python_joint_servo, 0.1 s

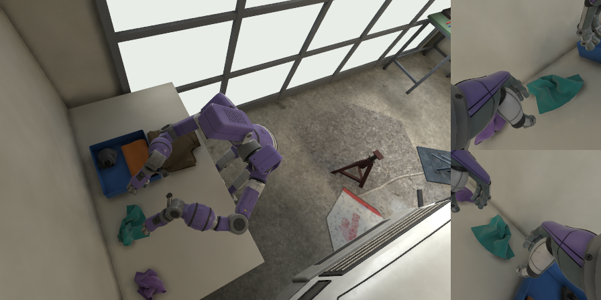R joints 84 23 -38 102 26 -92 36, 624 -95 154, 14 0 -99, 99 10 14, 42, tips 14 18 124, 21 75 125, 4 75 125, -13 76 122. L joints 106 33 -71 89 48 -69 45, 661 97 134, 10 -2 -100, -98 18 -10, 44, tips 15 -18 124, 21 -76 126, 4 -76 125, -13 -77 122. Torso joints 369. Base. Camera 680 404 1469, -38 -30 -87, -79 59 15
right.servo_j([1.472, 0.397, -0.667, 1.774, 0.454, -1.600, 0.620])
right.gripper.move(0.042)
right.move_thumb(0.014, 0.018, 0.124)
right.move_index(0.021, 0.075, 0.125)
right.move_middle(0.004, 0.075, 0.125)
right.move_ring(-0.013, 0.076, 0.122)
left.servo_j([1.856, 0.583, -1.241, 1.552, 0.845, -1.202, 0.788])
left.gripper.move(0.044)
left.move_thumb(0.015, -0.018, 0.124)
left.move_index(0.021, -0.076, 0.126)
left.move_middle(0.004, -0.076, 0.125)
left.move_ring(-0.013, -0.077, 0.122)
torso.move(0.369)
base.move(0.000, 0.000, 0.000)

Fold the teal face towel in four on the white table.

right.move_thumb(0.015, 0.018, 0.124)
left.servo_j([1.844, 0.525, -1.250, 1.410, 0.890, -1.126, 0.657])
left.gripper.move(0.047)
left.move_thumb(0.015, -0.017, 0.124)
left.move_index(0.021, -0.078, 0.126)
left.move_middle(0.004, -0.077, 0.125)
left.move_ring(-0.013, -0.079, 0.122)
